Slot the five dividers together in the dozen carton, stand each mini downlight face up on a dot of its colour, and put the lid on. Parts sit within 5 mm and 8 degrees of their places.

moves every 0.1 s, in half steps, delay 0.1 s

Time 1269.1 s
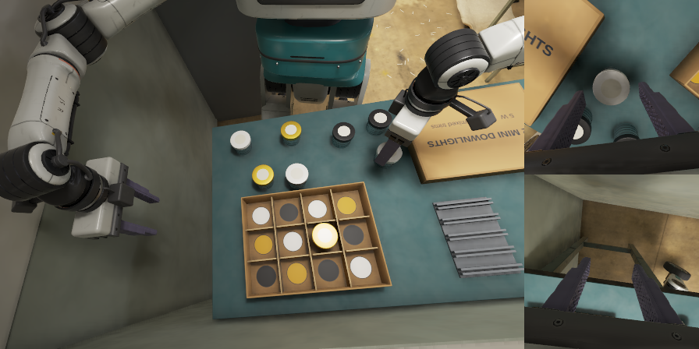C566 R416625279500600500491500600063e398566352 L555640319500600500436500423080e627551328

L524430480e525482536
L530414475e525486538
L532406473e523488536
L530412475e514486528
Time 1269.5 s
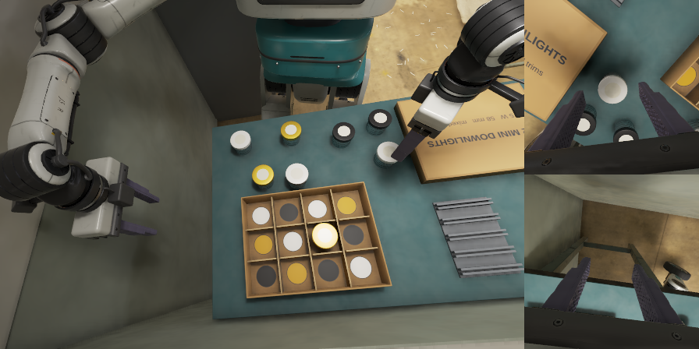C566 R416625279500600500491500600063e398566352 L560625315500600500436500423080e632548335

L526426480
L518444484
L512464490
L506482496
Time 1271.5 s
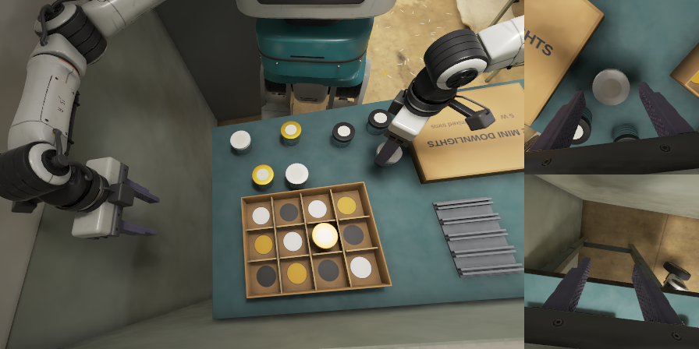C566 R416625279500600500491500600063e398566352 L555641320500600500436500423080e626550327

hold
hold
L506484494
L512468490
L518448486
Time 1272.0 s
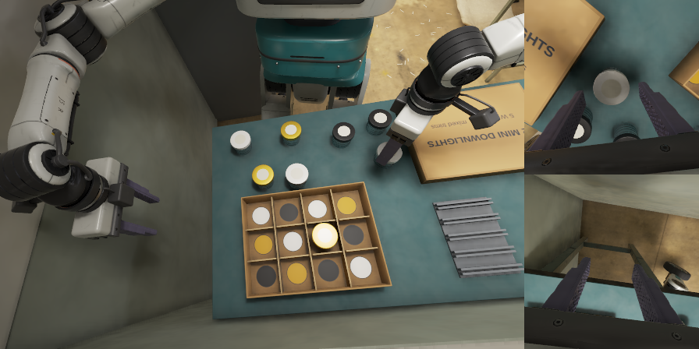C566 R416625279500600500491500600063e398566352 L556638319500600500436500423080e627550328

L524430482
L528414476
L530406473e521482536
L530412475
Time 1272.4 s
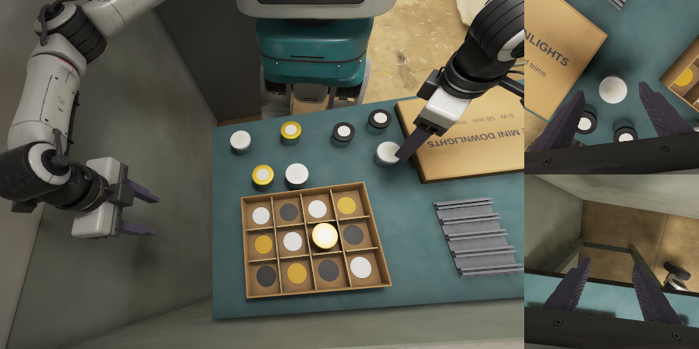C566 R416625279500600500491500600063e398566352 L561622315500600500436500423080e632549335

L526424480
L520444484
L512464490
L506482496
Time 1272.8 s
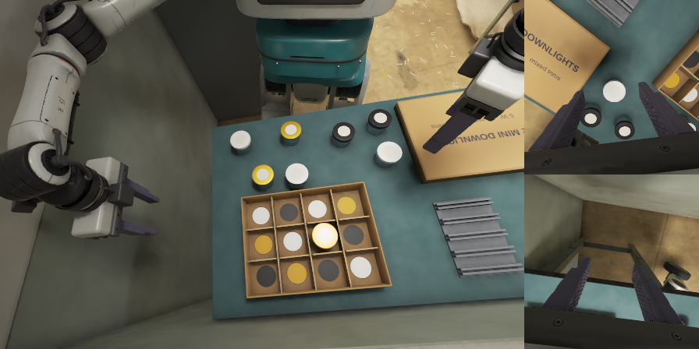C566 R416625279500600500491500600063e398566352 L566607311500600500436500423080e635546340

hold
hold
hold
L492516504
L486534510
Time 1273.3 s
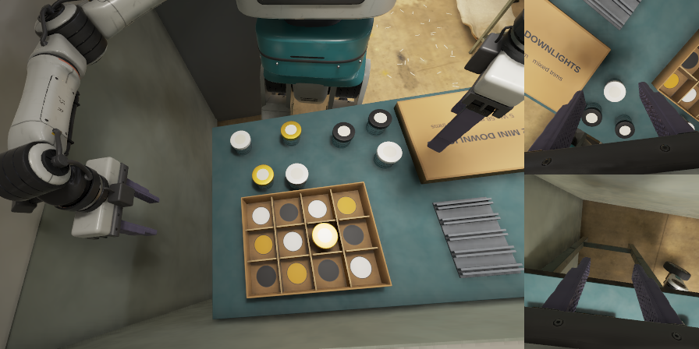C566 R416625279500600500491500600063e398566352 L567606310500600500436500423080e635546340

L478554518
L470570525e488500480
L466584529e480500472
L464592529e475506464
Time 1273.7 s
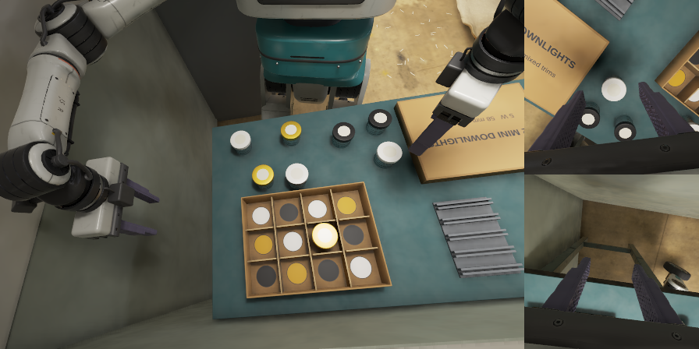C566 R416625279500600500491500600063e398566351 L562617314500600500436500423080e633547337

L470586525
L478574518
L488556510
L494538504
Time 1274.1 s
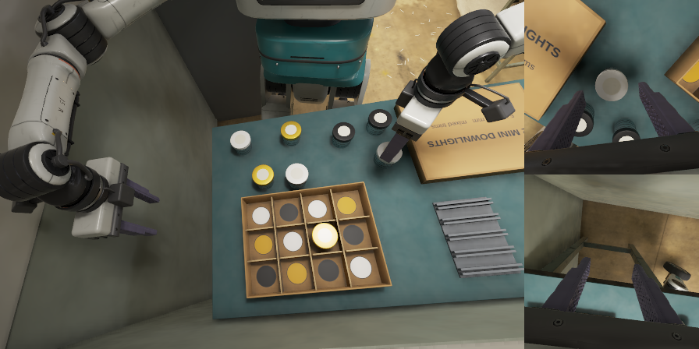C566 R416625279500600500491500600063e398566351 L555636319501600500436500423080e627549329

L498520502
L500506500
hold
hold
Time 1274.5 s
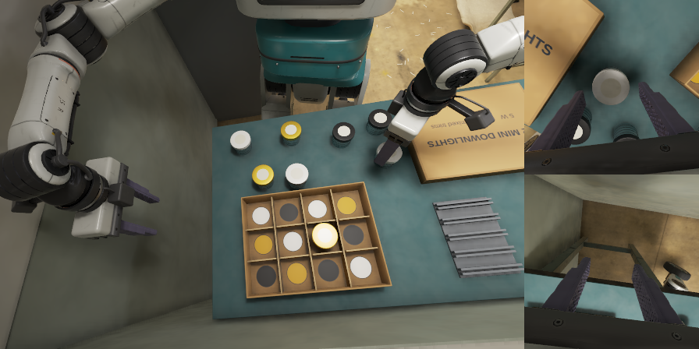C566 R416625279500600500491500600063e398566351 L555641320500600500436500423080e626551327

L504484496
L510466490
L518446484
L524430482e527484536
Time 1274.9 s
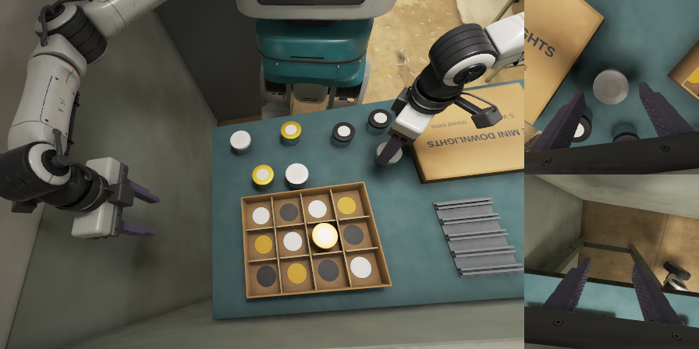C566 R416625279500600500491500600063e398566351 L556637319500600500436500423080e628550329

L530414477e525482540
L532406473e523486536
L530412475e516490528
L526426478e508488518
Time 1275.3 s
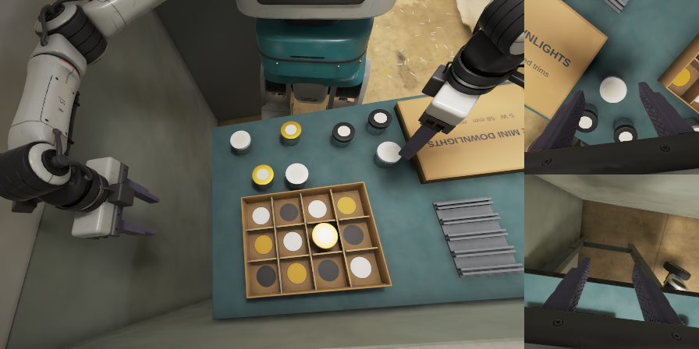C566 R416625279500600500491500600063e398566352 L562619314499600500436500423080e633547337

L518446484
L512464490
L506482496
L502494498
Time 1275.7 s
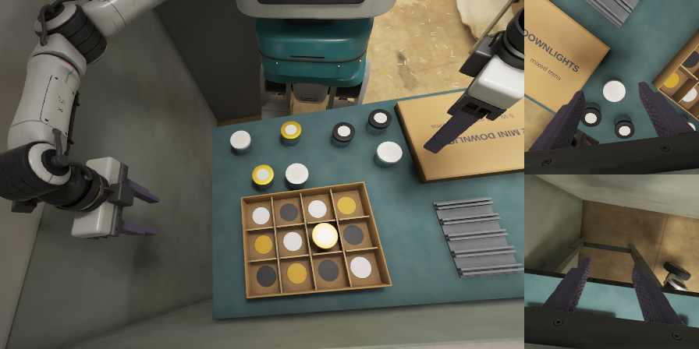C566 R416625279500600500491500600063e398566352 L566607310500600500436500423080e635546340

hold
hold
L494516504
L486534512
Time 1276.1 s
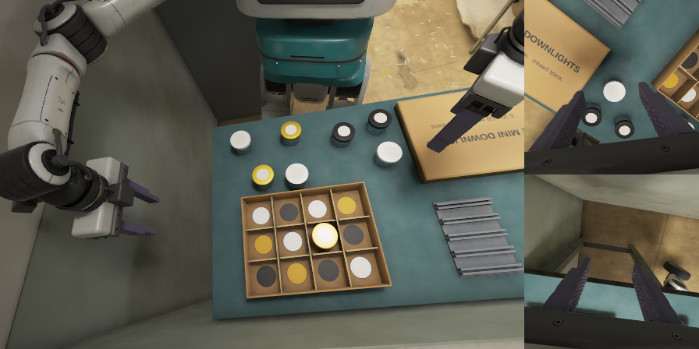C566 R416625279500600500491500600063e398566352 L566606310500600500436500423080e635545340

L478554518
L472570524
L466584529e482504472
L464592529e475502464
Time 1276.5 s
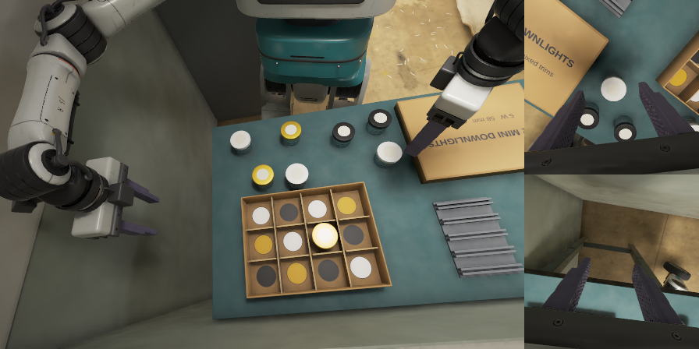C566 R416625279500600500491500600063e398566352 L561619315500600500436500423080e633547337

L472586524e475510464
L480574518e477514468
L488556510e486516478
L494538504e494522486
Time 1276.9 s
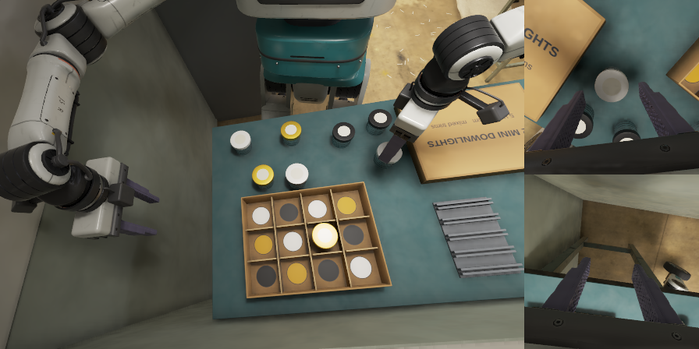C566 R416625279500600500491500600063e398566352 L555637319501600500436501423080e627548329

L498518500
hold
L500500500
hold
L500498500
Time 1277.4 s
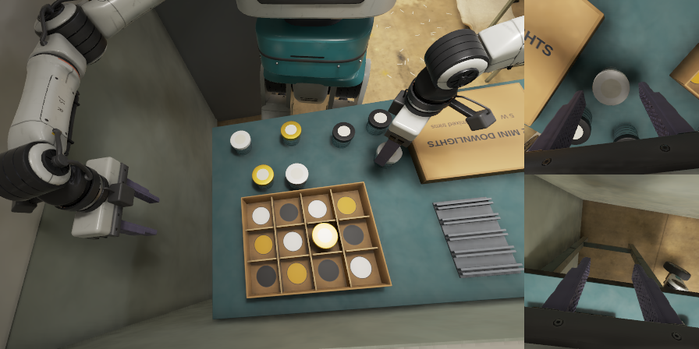C566 R416625279500600500491500600063e398566352 L555641320500600500436500423080e626551327

L504486496
L510468492
L518446486
L524430480
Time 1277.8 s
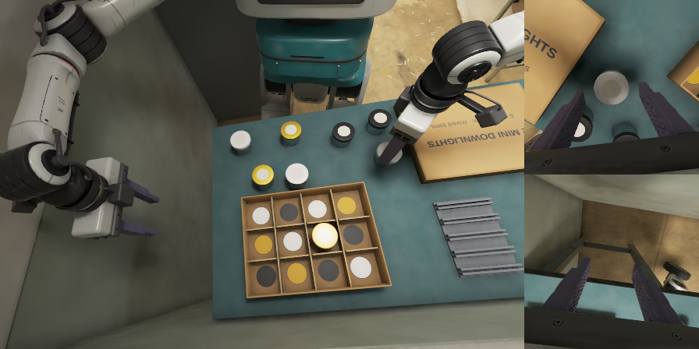C566 R416625279500600500491500600063e398566352 L556636319500600500436500423080e628550329

L530414475
L532406473
L530412475e514484528
L526426480e508484520
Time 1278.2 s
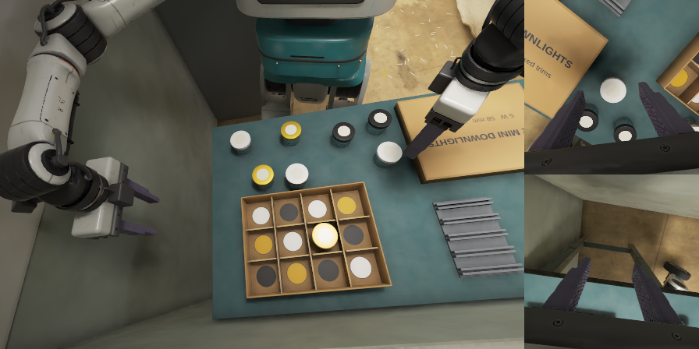C566 R416625279500600500491500600063e398566352 L563617313499600500436500423080e634549337

L518444486e502488510
L512464490e500492504
L506482494
hold
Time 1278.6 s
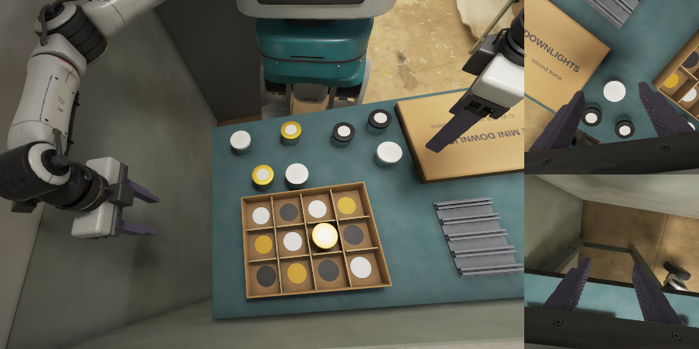C566 R416625279500600500491500600063e398566352 L566606310500600500436500423080e635546340

hold
hold
L494516506
L486534512
L478554518
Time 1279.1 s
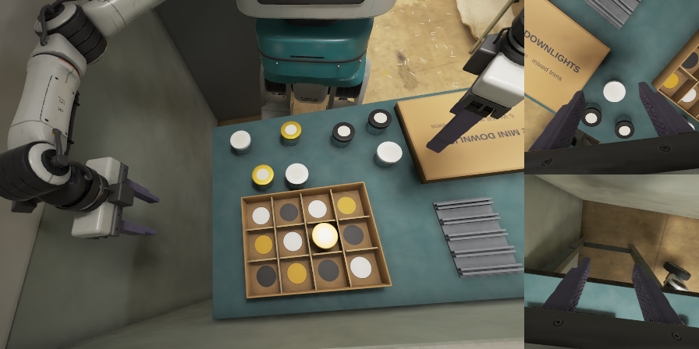C566 R416625279500600500491500600063e398566352 L566607311500600500436500423080e635546340

L470570525
L466584529e482504472
L464592529e475504464
L470586525e475510464
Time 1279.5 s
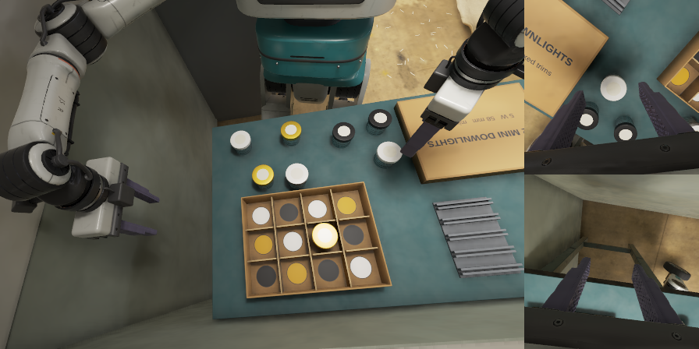C566 R416625279500600500491500600063e398566351 L560622316501600500436500423080e632548335

L478574518e477516468
L488556510e486516478
L494538504e490512486
L498520500
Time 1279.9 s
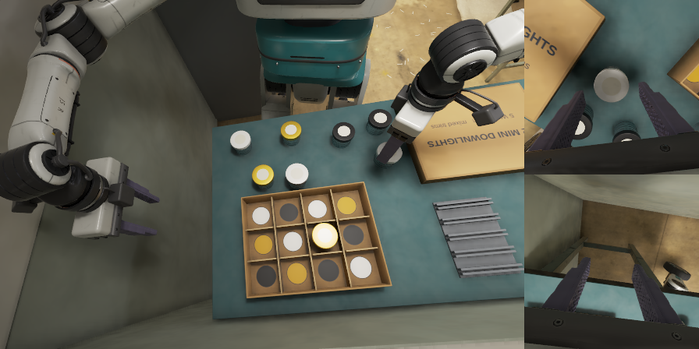C566 R416625279500600500491500600063e398566351 L555638320501600500436501423080e627550328

hold
hold
hold
hold
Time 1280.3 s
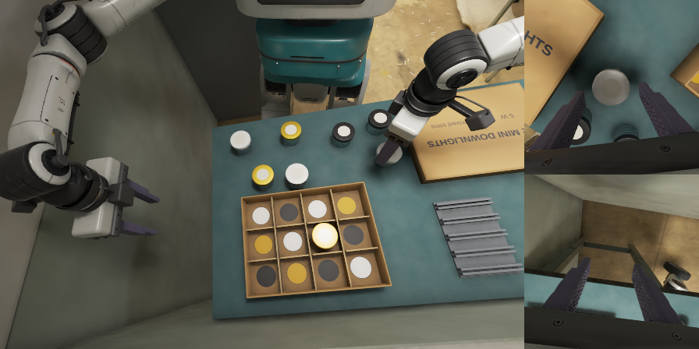C566 R416625279500600500491500600063e398566351 L555641320500600500436500423080e626551327

L504484496
L510466492
L518448486
L524430480
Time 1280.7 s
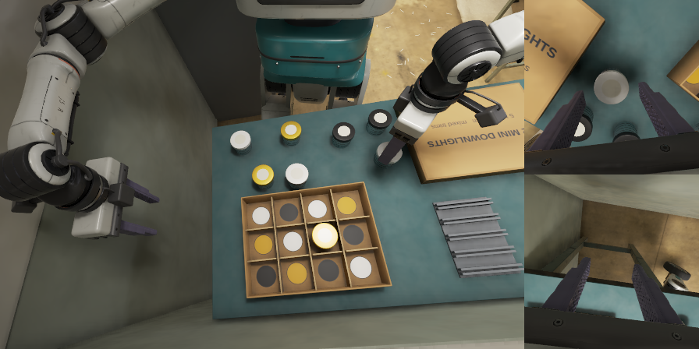C566 R416625279500600500491500600063e398566351 L556636319500600500436500423080e628550329

L530414475
L532406473e523484536
L530412475e514482528
L526424480e508486520
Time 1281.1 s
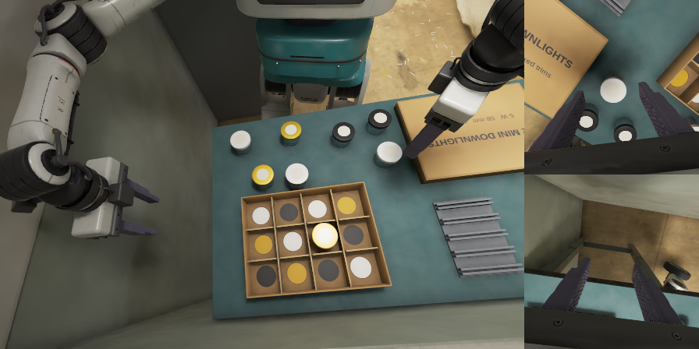C566 R416625279500600500491500600063e398566352 L563617313499600500436499423080e634548337

L520446486
L512464490
L506482494
hold
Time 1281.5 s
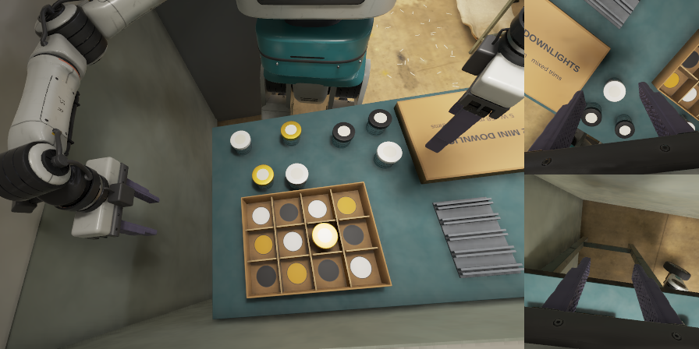C566 R416625279500600500491500600063e398566352 L566606310500600500436500423080e635546340

hold
hold
L494516506
L486534512
L476554518
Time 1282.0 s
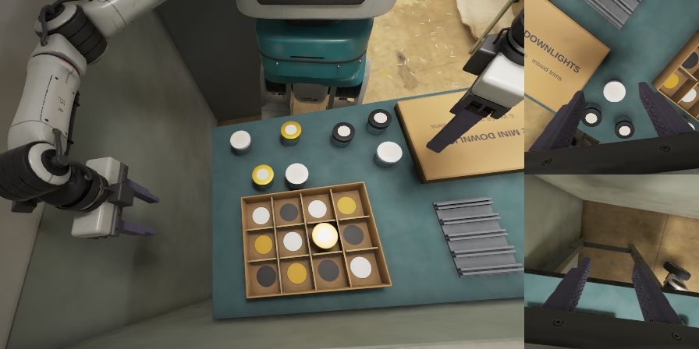C566 R416625279500600500491500600063e398566351 L566607311500600500436500423080e635546340

L470570525
L466584529e482504472
L466590529e473504464
L470586525e477510464
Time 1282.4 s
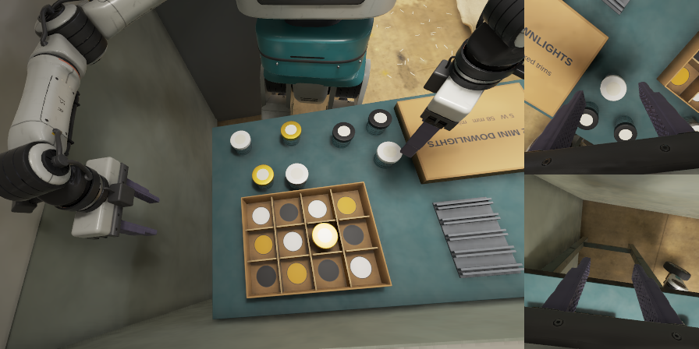C566 R416625279500600500491500600063e398566351 L560622316501600500436500423080e632547335

L478574518e477514468
L488556510
L494538504
L498520502
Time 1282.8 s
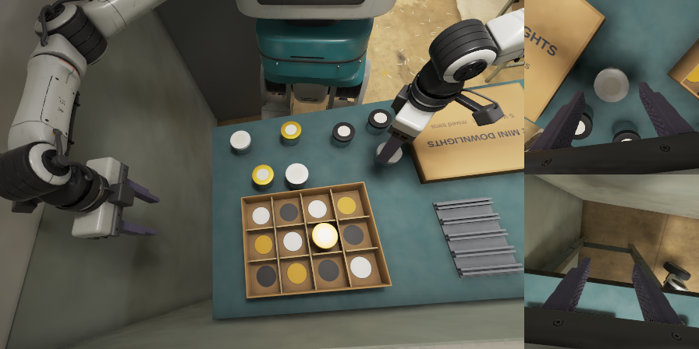C566 R416625279500600500491500600063e398566351 L555638320501600500436500423080e626550328

L500506500
hold
hold
L504484496
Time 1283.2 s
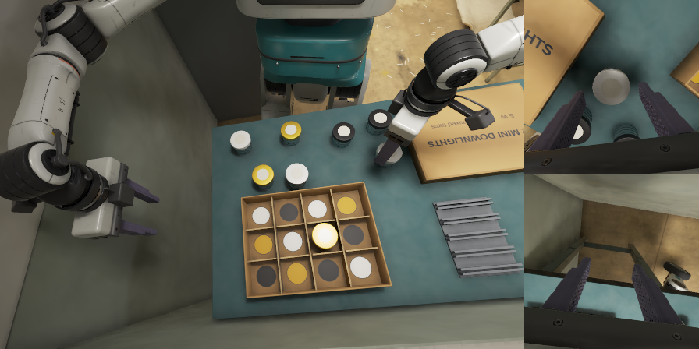C566 R416625279500600500491500600063e398566351 L555641320500600500436500423080e626551327

L510466490
L518446484
L524430480
L530414477e527484540
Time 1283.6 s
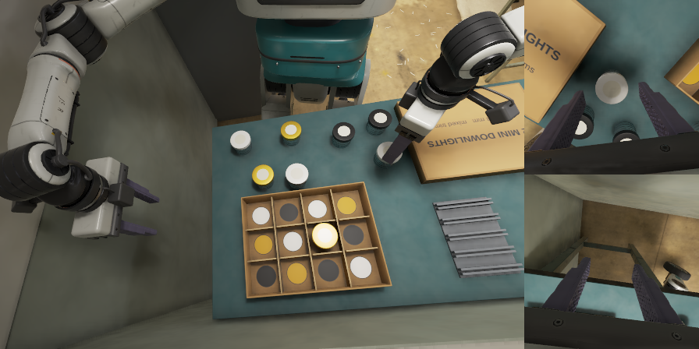C566 R416625279500600500491500600063e398566352 L558632317500600500436500423080e629550331

L532406473e523484536
L530412475e514486528
L526426480
L518446484
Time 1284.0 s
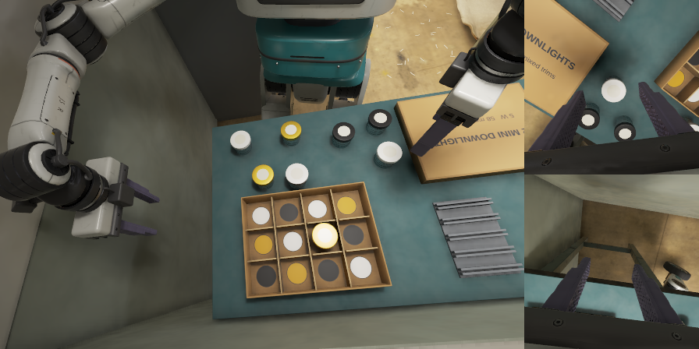C566 R416625279500600500491500600063e398566352 L564613312499600500436500423080e634547339

L512464490
L506482496
hold
hold
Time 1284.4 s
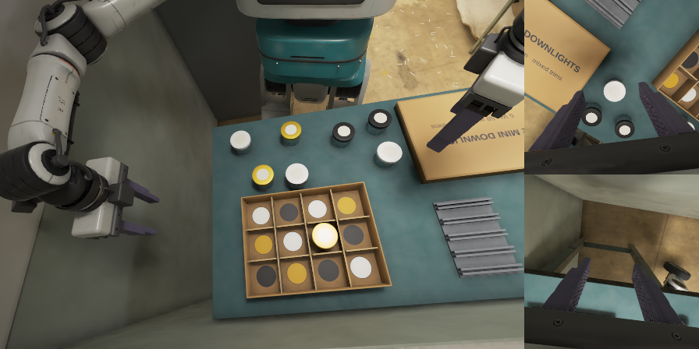C566 R416625279500600500491500600063e398566352 L566606310500600500436500423080e635546340

L494516504
L486534510
L478554518
L470570525
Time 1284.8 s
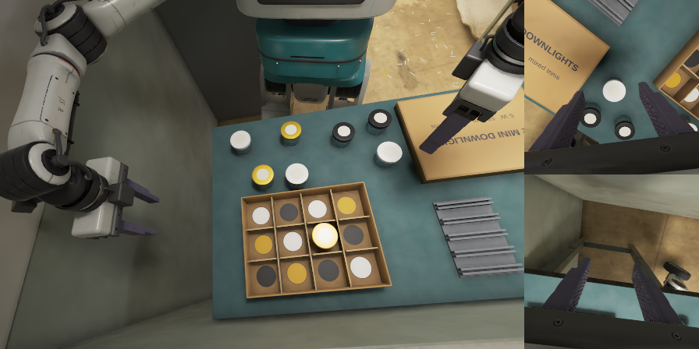C566 R416625279500600500491500600063e398566352 L564611312500600500436500423080e634546339

L466584529e482504472
L466592529e477504466
L472586524e475510464
L478574518e479512468
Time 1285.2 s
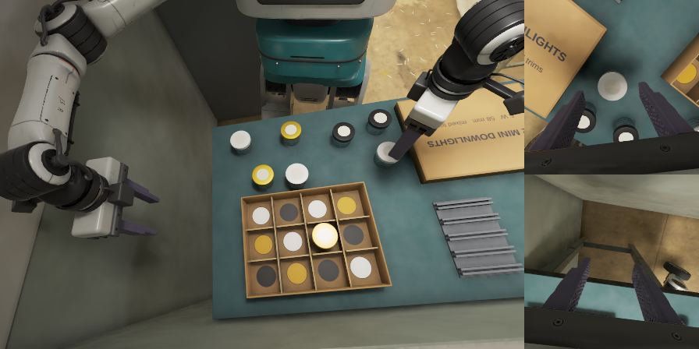C566 R416625279500600500491500600063e398566351 L557630318501600500436501423080e630547333

L486556510
L494538504
L500520502
L500506500
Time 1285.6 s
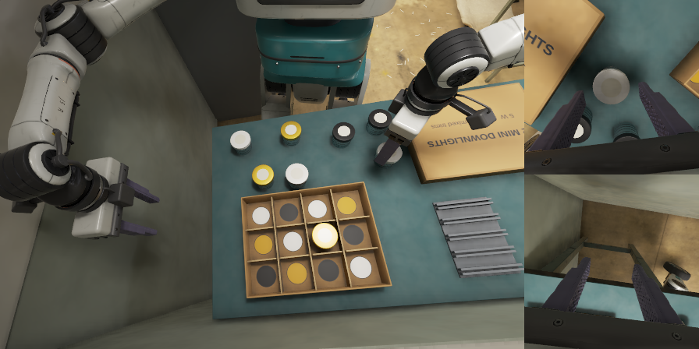C566 R416625279500600500491500600063e398566351 L555641320500600500436500423080e626550327

hold
hold
L506484496
L512466490
L518446484
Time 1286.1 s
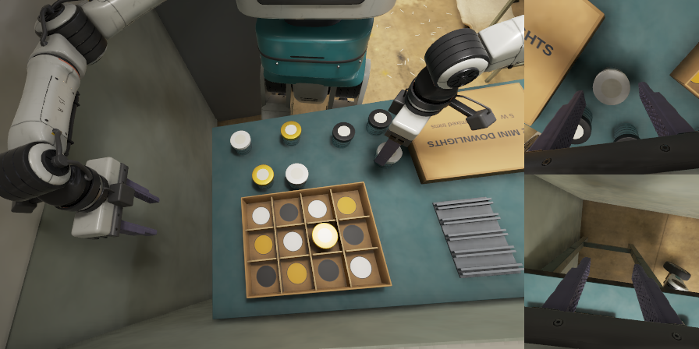C566 R416625279500600500491500600063e398566352 L555640320500600500436500423080e627550328

L524430480
L528414476
L530406473e523484536
L530412477e515482530
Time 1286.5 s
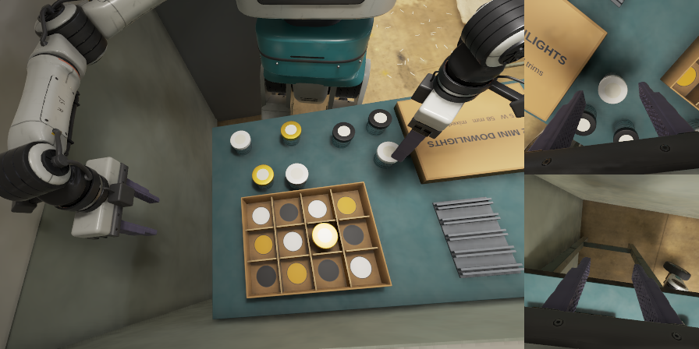C566 R416625279500600500491500600063e398566352 L560625315500600500436500423080e632549335

L526424480
L518444484
L512464490
L506482494
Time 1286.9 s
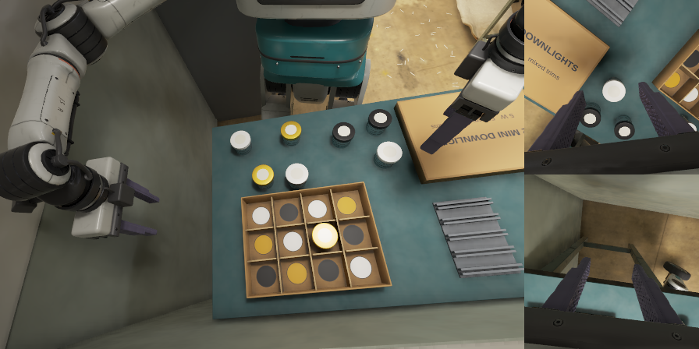C566 R416625279500600500491500600063e398566352 L566608311500600500436500423080e635546340

hold
hold
hold
hold
L494516506
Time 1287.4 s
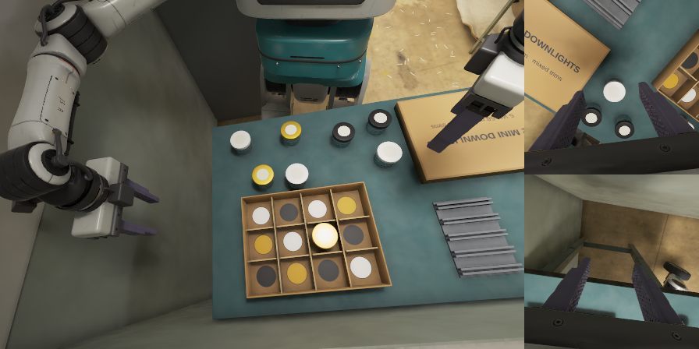C566 R416625279500600500491500600063e398566351 L566606310500600500436500423080e635546340

L486534512
L478554518
L470570525
L466584529e482502472
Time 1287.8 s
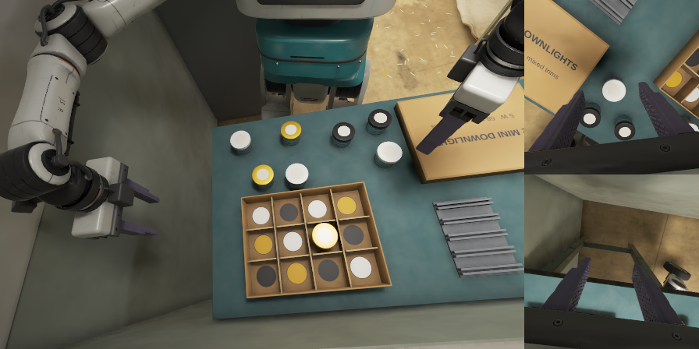C566 R416625279500600500491500600063e398566351 L564613313500600500436500423080e634547338

L466590529e475502466
L470584525e477510464
L478574518e477518466
L488556510e488516478
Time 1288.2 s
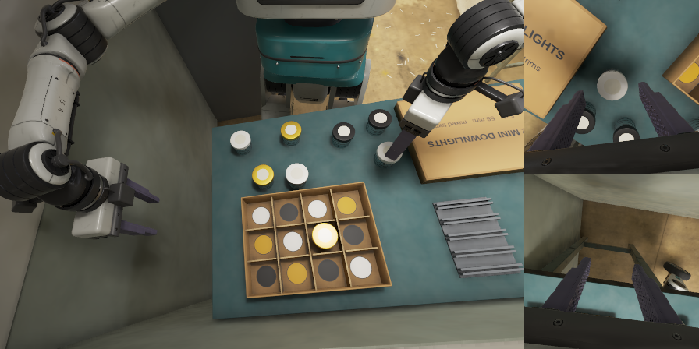C566 R416625279500600500491500600063e398566351 L557631318501600500436500423080e628548331

L494540504e494520486
L498520502
hold
L500500500
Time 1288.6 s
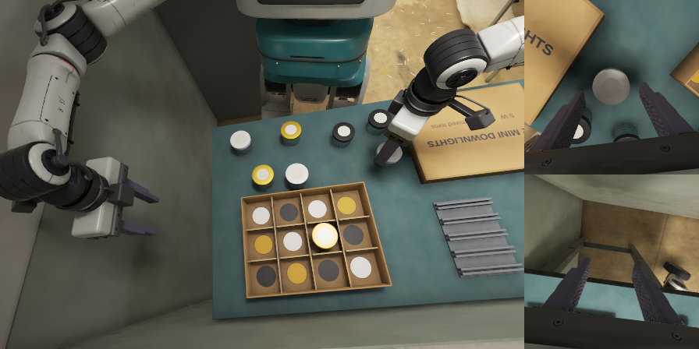C566 R416625279500600500491500600063e398566352 L555641320500600500436500423080e626551327

hold
L502498498
L506484496
L510468492
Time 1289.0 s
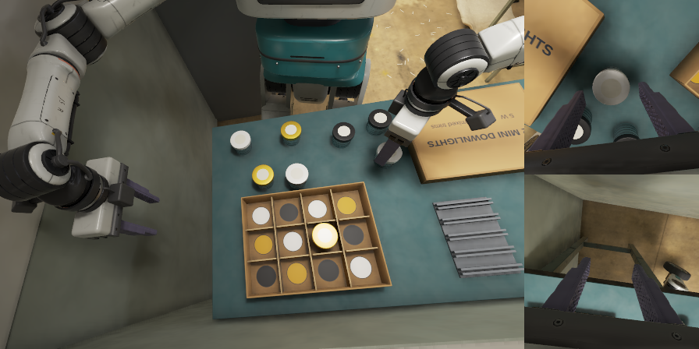C566 R416625279500600500491500600063e398566352 L555640320500600500436500423080e626551327

L518448486
L524430480
L528414476
L532406473
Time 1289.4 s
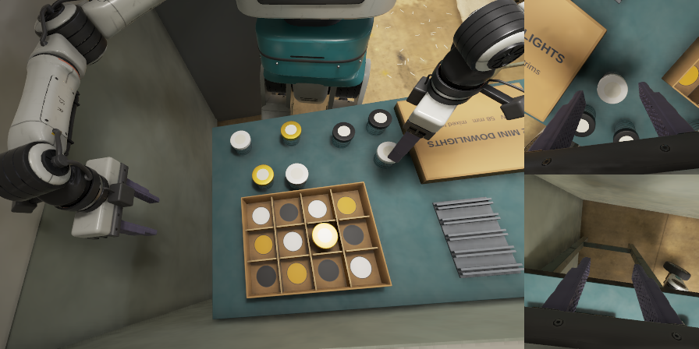C566 R416625279500600500491500600063e398566352 L559627316500600500436500423080e631550333

L530412475e514484528
L526424480e508482520
L518444486
L512464490
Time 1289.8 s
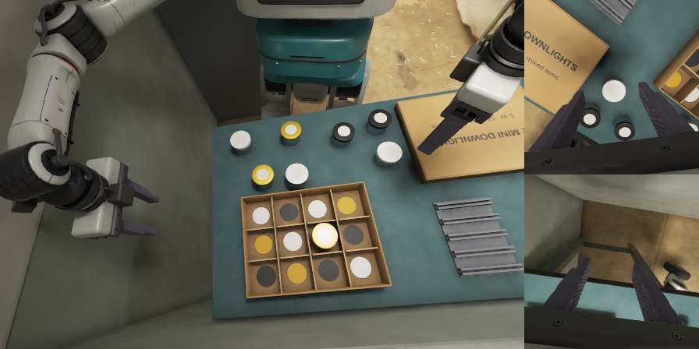C566 R416625279500600500491500600063e398566352 L565609311499600500436500423080e635547340

L506482494
hold
hold
hold
L494516506
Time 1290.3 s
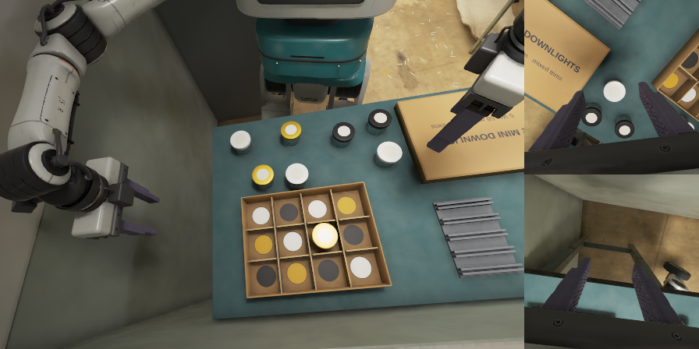C566 R416625279500600500491500600063e398566352 L566606310500600500436500423080e635546340

L486534512
L478554518
L470570523
L466584527e484502474
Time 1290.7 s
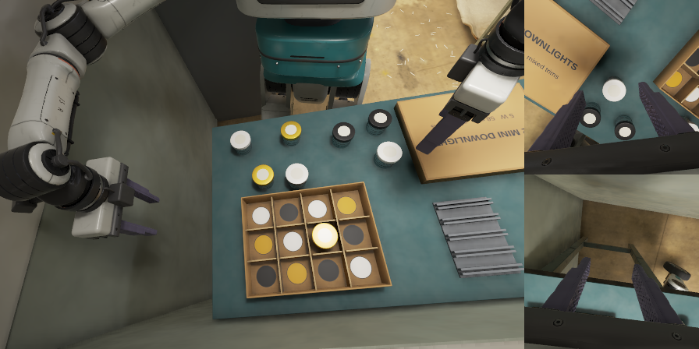C566 R416625279500600500491500600063e398566352 L564613313500600500436500423080e634547338

L466592529
L470586525
L478574518
L488556510
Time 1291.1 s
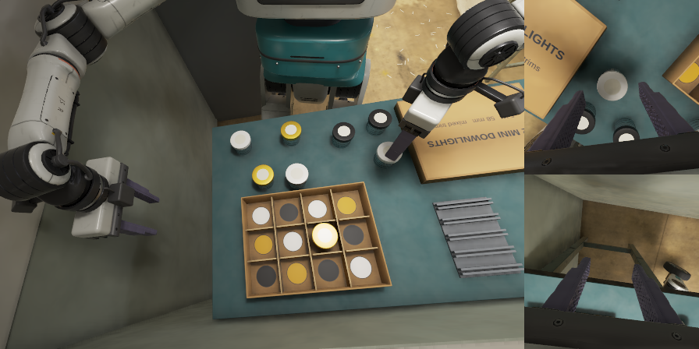C566 R416625279500600500491500600063e398566352 L557632318501600500436501423080e629549331

L494538506
L498518502
L500504500
hold
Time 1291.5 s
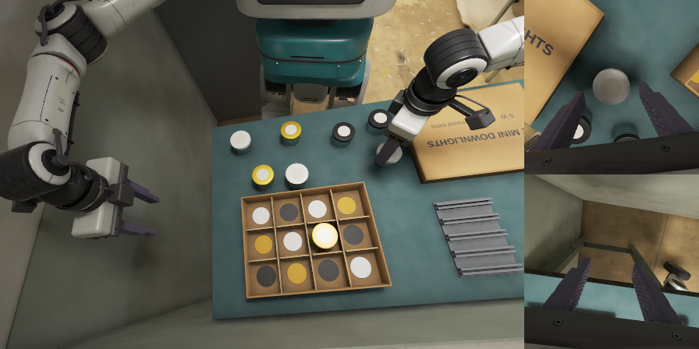C566 R416625279500600500491500600063e398566351 L555641320500600500436500423080e626552327

L500500500
L502498498
L506486496
L510468492
L516446486e520484528
